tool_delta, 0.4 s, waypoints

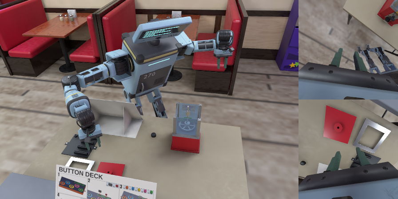R -340 888 827, 0 100 1, -93 0 -37, 48. L 464 730 1369, 1 99 -17, -99 -1 -11, 36. Base. Camera 1074, -3 58 81, 100 5 0

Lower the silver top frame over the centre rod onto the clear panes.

R504558601500500557500 L500500500 B500500500
